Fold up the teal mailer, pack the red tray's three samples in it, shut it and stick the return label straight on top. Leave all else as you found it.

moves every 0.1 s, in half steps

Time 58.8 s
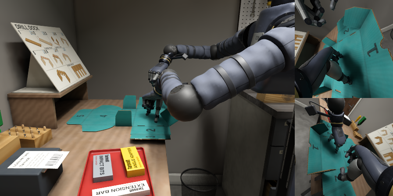C516 R514560513492599490443488419022t516521606i517573607m506543574r490540566l478539559e602521571 L507586478481598493540502409060t511507624i513409627m506455563r490457556l478458551e526541378

R427464571505466496500t501503500i501496499m500500499r500500499l501500499
R428468566506468495500t501500501i500498501m500500501r500500501l501500500
R424480544505470496500t500501500i500497500m500500499r500500499
R421496514504474498500t500506498i501493498m500500497r500500497l500500498
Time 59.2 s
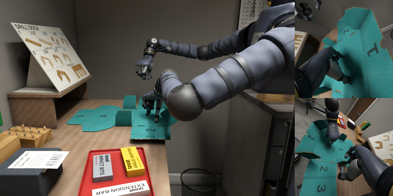C516 R498554524497600492464491407019t517523606i517570607m506543573r490540565l479539559e584521565 L507586478481598493540502409060t511507624i513409627m506455563r490457556l478458551e526541378

R417514482504476498500t500501500i500499500m500500501r500501500l500500501
R416526462504480501500t500504499i500497499m500500499r500500499l500500499
R428532463506484512500t500498501i500501501m500500502r500500502l500500501
R446534473506488522500t500502500i500497500m500500499r500500499l500500499
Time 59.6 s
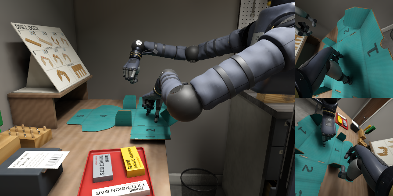C516 R483559517492600495478493403015t517525606i517567607m506543573r490540565l479539559e565522552 L507586478482598494540501408060t511507624i513409627m506455563r490457556l478458551e526541378

R461536486508492530500t501500501i500500501m500500501r500500501l500500501
R467538491508492533500t501504499i501497499m500500499r500500499l500500499
R470536493509494531500t500501500i500499500m500500501r500500501l500500501e515518506
R473532493507494527500t500503499i500496499m500500499r500500499l500500499
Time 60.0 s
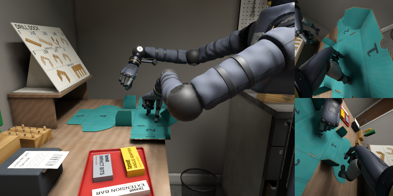C516 R476565515472596499485495401011t517528606i518565606m506543573r490540565l478539559e566526551 L507586478481598493540502408060t511507624i513409627m506455563r490457556l478458551e526541378

R480524498505496521500t500500501i499501502m500500502r500500501l500500501
R487516498502498514500i500502501
R490510500
hold
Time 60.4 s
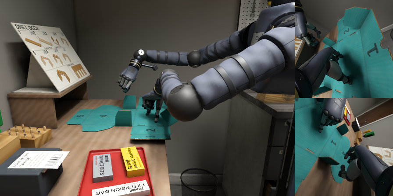C516 R473568514461592501488496401012t517528607i518566608m506543575r490540566l478539559e568529552 L507586478481598493540502408060t511507624i513409627m506455563r490457556l478458551e526541378

R494504501500500500500
R494504501
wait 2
R494522501t500502500i500497500
R494540501t500504499i500496499m500500499 L496538492
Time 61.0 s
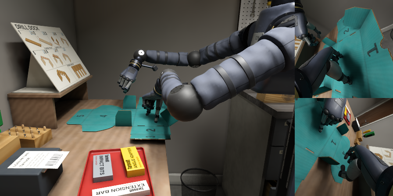C516 R473569514461592501488496401011t517528607i518566608m506543575r490540566l478539560e568530551 L507586478481598493540501409060t511506624i513409627m506455563r490457556l478458551e526541378

R494546501t500503500i500497500
R493542503t500504498i500496498l501500499
R494530501t501511495i502490495m500500497r500500498l501501498 L496538492
R494516501t500502501i500496501m500500501r500500501l501500500
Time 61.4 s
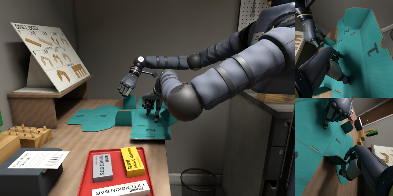C516 R473577514461592501488496401001t518535604i519559605m506543573r490540565l479539559e568533549 L507586478482598494540502408060t512507624i513409627m506455563r490457556l478458551e526541378

R496510502t500500502i500498503r500500501l500500501 L494538491497498498500
Rt500498503i500499503
Rt500501501i501496501
Rt500503500i501495500
